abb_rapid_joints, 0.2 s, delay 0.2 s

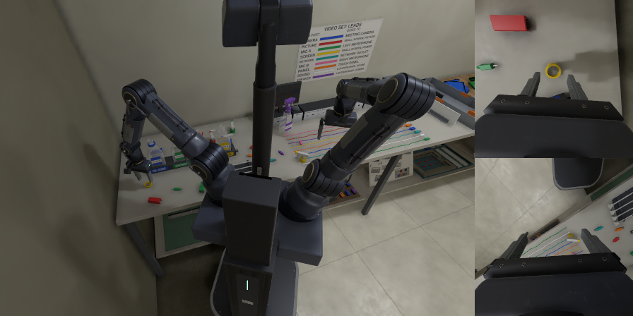R joints -3 -1 1 118 -22 66 13, 332 -251 319, 0 0 -100, 0 100 0, 110. L joints 67 35 -14 98 8 29 -84, 151 614 55, 0 0 -100, 0 100 0, 55. Torso joints 578. Base. Camera -536 -69 970, 70 20 -69, 24 -97 -3
T_ROB_R: MoveAbsJ [-2.7,-1.1,1.2,118.0,-22.0,66.2,13.4], vmax, fine, tool0;
T_ROB_R: g_MoveTo 110.0;
T_ROB_L: MoveAbsJ [67.5,34.6,-14.0,97.5,8.1,29.4,-83.9], vmax, fine, tool0;
T_ROB_L: g_MoveTo 55.1;
Set_torso [577.9];
Set_base [0.0,0.0,0.0];

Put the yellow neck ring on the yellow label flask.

T_ROB_L: MoveAbsJ [67.0,37.4,-14.1,97.0,8.3,27.0,-82.8], vmax, fine, tool0;
